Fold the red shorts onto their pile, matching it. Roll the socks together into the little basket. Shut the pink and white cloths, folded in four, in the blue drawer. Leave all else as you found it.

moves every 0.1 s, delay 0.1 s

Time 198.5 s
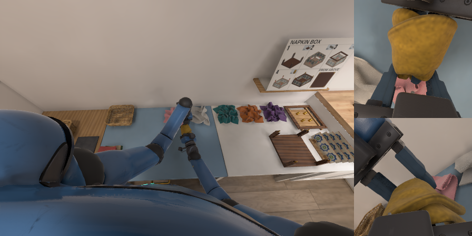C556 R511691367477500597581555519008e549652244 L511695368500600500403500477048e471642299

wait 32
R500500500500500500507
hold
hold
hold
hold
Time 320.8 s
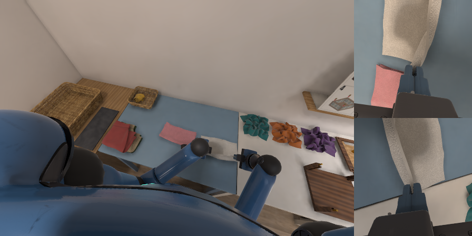C556 R580678305493592539526464590004e545651219 L537678318526592529474536410005e456652266

R499503497 L499503497499500500500
R500500499
hold
hold
hold
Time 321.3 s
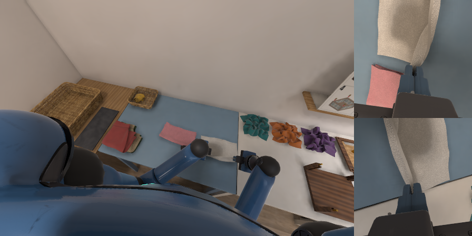C556 R580679304493592538526465590004e544651218 L537680316526593528474534410005e455652265

R502499502499500500500 L501499502499500500500
R504498505498500501500 L502497505498500500500
R506497507498500501500 L502497508498500501500
R507496509498500500500 L503497510498500501500
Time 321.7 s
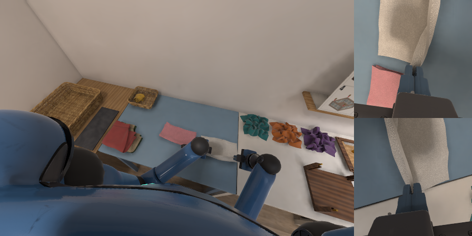C556 R581679306492593536526467591004e545651220 L537679318526593526474533409005e457652266

R507496509497500501500 L504496511497500501500
R508497510496500501500 L504496511497500501500
R508497511496500501500 L504497512497500501500
R507498512497500501500 L504498512496500501500
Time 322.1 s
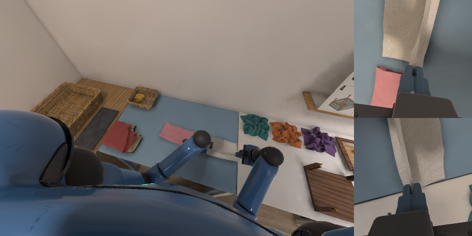C556 R584677310491594532526472592004e550652227 L539678323524594522474528408005e461652270

R506500512496500501500 L503501513496500501500
R506503512495500501500 L504502513496500501500
R506505514495500501500 L504504514495500502500
R507506515495500501500 L504507515494500502500
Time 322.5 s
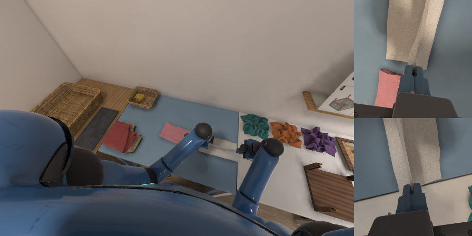C556 R587678315489596526527478594004e555653236 L541678328523596516473522406005e467650274

R507508515494500501500 L505508516494500502500
R506509515493500502500 L505509516494500502500
R506509515493500502500 L504510515494500502500
R506510514493500502500 L503511515493500502500
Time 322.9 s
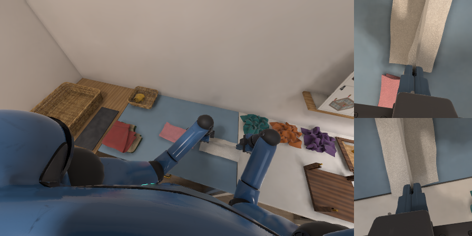C556 R590682322486598516527488596004e560651246 L543682335520598506472512405005e472648281

R505512514493500502500 L503512514492500502500
R505513514492500501500 L503513514492499502500
R505515513492500501500 L503516514492500503500
R505517513491501502500 L503517514491500503500
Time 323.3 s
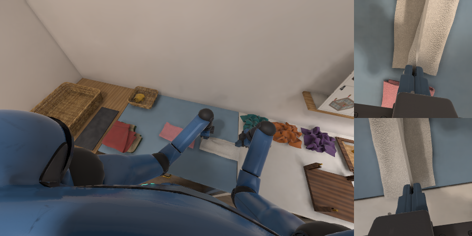C556 R592688328483598504527500596004e565649256 L545688342517598494473499404005e478644289

R505517511491501502500 L503516512491500503500
R504515509492500502500 L502516510492500503500
R503514507492500502500 L501515507492500502500
R502513505492500502500 L501513505492500502500
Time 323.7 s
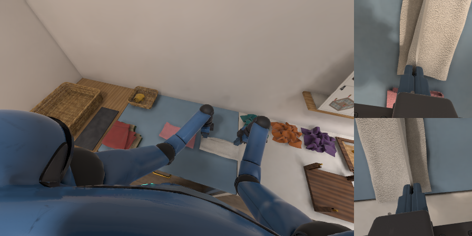C556 R594695333479597491527514595004e570645265 L547695346513597481473485405005e484638298

R501512504493500502500 L500513504493500503500
R502511503493500501500 L500512503494500503500
R502510502494500501500 L500510503494500502500
R501507501496500501500 L500507502496500501500
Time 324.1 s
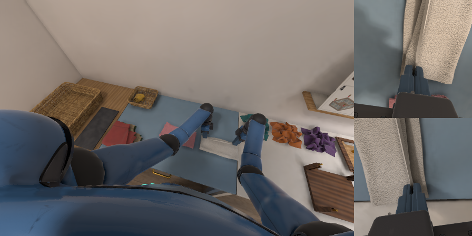C556 R594701335476595480527526593004e573640274 L547701348509595470473474407004e489631306

R500503500498500500500 L499504501498500501500
hold
R501500499
hold
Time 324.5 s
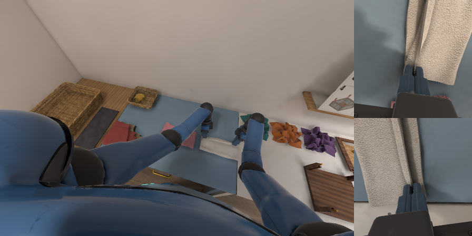C556 R594702335475594477527529592004e574638277 L547702349509594467474470408005e491627310

hold
R500501500 L498501498
R499501500 L496501497
R498501499 L495500496
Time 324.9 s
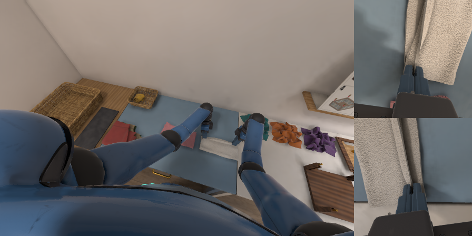C556 R594702335475594477527529592004e574638277 L547702348509594467474470408005e490628309

R498501499500500500518 L495500496500500500517
hold
hold
R500500499
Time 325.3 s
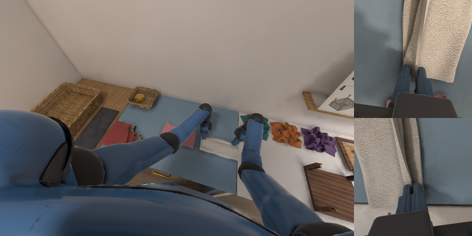C556 R594703335475594477527529592004e574638277 L545702347509594467474470408020e489630308

hold
hold
hold
hold
R500496501501500499500 L500499501504500500500
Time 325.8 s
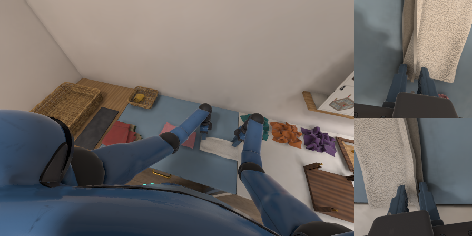C556 R594703335475594477527529592022e574639276 L545702347509594467474470408022e489630308

R500492501503500499500 L501499502509500500500
R500489501504500499500 L501499502511501499500
R501488501504500499500 L502499502511501499500
R501488502505500499500 L502499503509500500500
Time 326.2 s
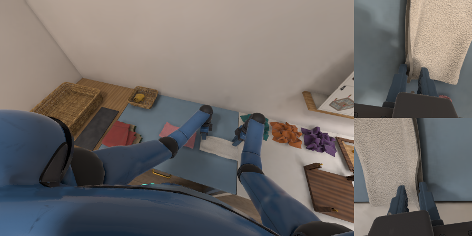C556 R594700335476595481527525593022e573640274 L546702348509597477473481406022e487634303

R500488502506500499500 L501500504507500500500
R500488502506500498500 L502501507506500500500
R499487501506501497500 L502501508505500500500
R498486500507502497500 L502501508504500501500
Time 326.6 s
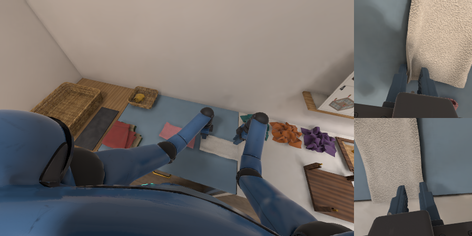C556 R594694336479597489527517595022e572642271 L547702350509599489473492404022e486636299

R497487499508503497508 L502501507503500501500
R497487499509504496500 L502500508502500500500
R496487499509505495500 L502499508
R496487499508505495500 L502499508
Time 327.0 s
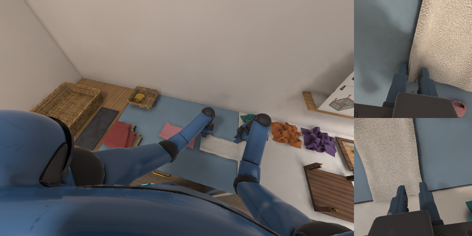C556 R593688336484599502532503595025e568646264 L548703354509599493473496404022e487635301

R496487499508504495500 L501499507
R496488500507504496500 L501496506
R497489500506504496500 L500493505
R497490500505504496500 L499490504
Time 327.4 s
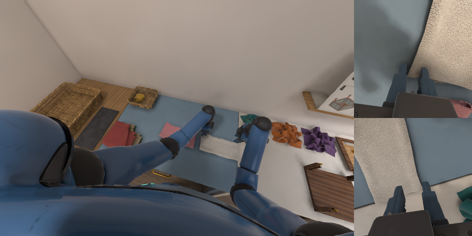C556 R591683336492599515539489592030e564648258 L548702357509599494473496404022e488633303

R496490501505504497500 L498487502
R496490501505504497500 L497486500501500499500
R496489501504504497506 L495485497503500498504
R496490501504504497500 L494483494505500497500
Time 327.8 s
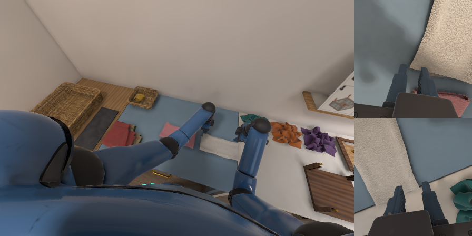C556 R590678336500597523544479587030e561650253 L547696358510599495473498404022e486635301

R496491501504504497500 L493482492507501495508
R496492500503503497500 L492482491508501495500
R496493500502503498500 L492483491508500495500
R497494501502503498500 L494486493506500495500
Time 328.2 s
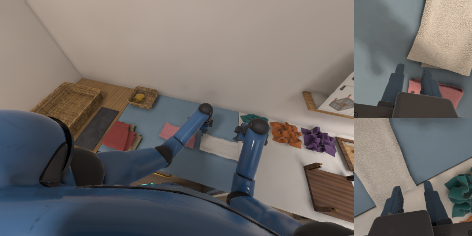C556 R588674337505596528547473584036e560650252 L544689355516599504472509404030e481641295

R498496501 L496490494505500497500
R499498501501501500500 L498494497
hold
R501500500500500500500
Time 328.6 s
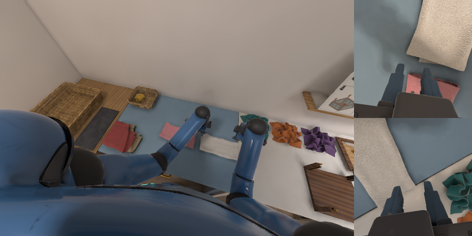C556 R587673337507595530549471582036e560651251 L542684352521597512473517405030e476644289

L500500500
L500501500
L504505503499501501500
L508510507498502503500
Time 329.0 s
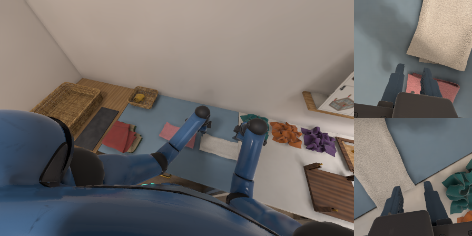C556 R587673337507595530549471582036e559651251 L542684352521597512473517405030e476644290

L512516510497502506500
R500500500 L514520512497502507500
L514520512497502507500
L513520511498502507500
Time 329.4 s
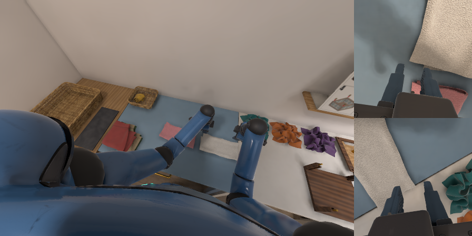C556 R587673337507595530549471582036e560651251 L547691356513599507469511406030e483639296

L510518509498502505500
L506515506499501503500
L503512503
L501511500
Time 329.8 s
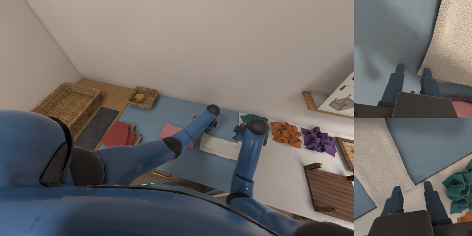C556 R587673337507595530549471582036e559651251 L552699360505600503466505406030e492631303

L500509499500500500500
L500508500
L500507500
L500505500
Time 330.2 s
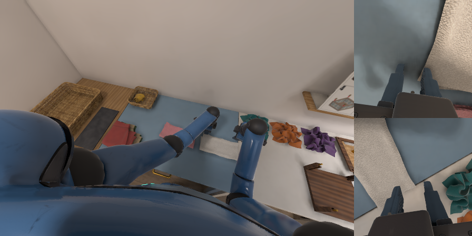C556 R587673337507595530549471582036e560651251 L552704361505600503466505406030e493630304

L499502498
L497500496
L496500495
L497500496
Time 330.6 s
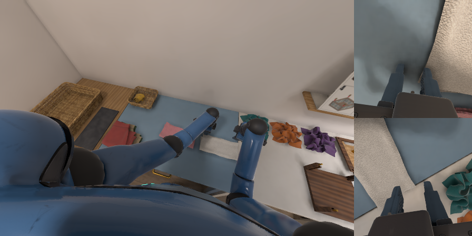C556 R587673337507595530549471582036e559651251 L552705360505600503466505406029e492631303

L497500496
L497500495
L497499495
L497500496
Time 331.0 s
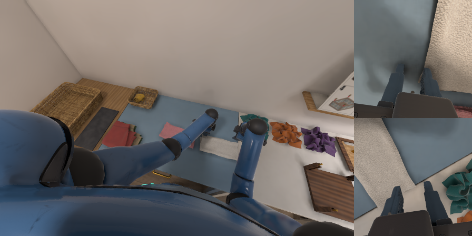C556 R587673337507595530549471582036e559651251 L550705358505600504466505406030e490633301

L497500496
L497499496
hold
L499500499
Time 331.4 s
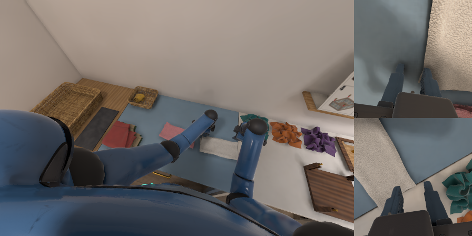C556 R587673337507595530549471582036e559651251 L549705356505600504466505406030e489635300

L500496500
L500491500
L498484500
L496478500500500499500
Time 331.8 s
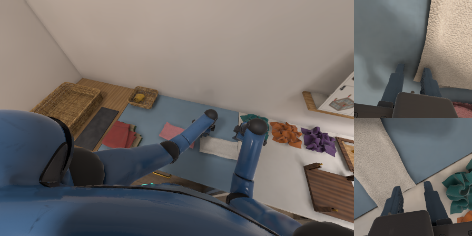C556 R587673337507595530549471582036e559651251 L549703356505600503466505406030e488635299

L495471502502498495500
L494470503503497492500
L495481502
hold
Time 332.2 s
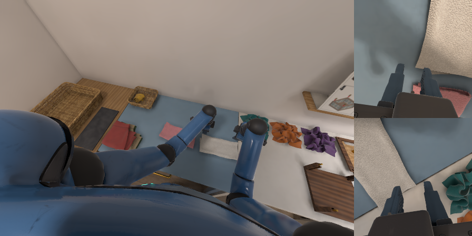C556 R587673337507595530549471582036e559651251 L547691357512599506469510406030e484639297

L501499500500500500500
hold
L501501500499500500500
L502509497495501501500
